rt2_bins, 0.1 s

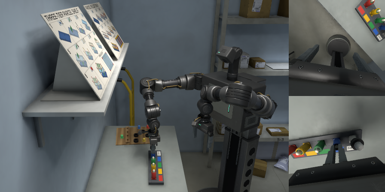R 501 -186 85, 0 0 -100, -45 -89 0, 11. L 368 117 286, 0 0 -100, 0 -100 0, 110. Base. Camera 1267 1041 1060, -46 -80 -37, -87 50 -1

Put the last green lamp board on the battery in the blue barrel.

0 128 128 128 128 128 128 169 128 128 128 128 128 128 0 128 128 128
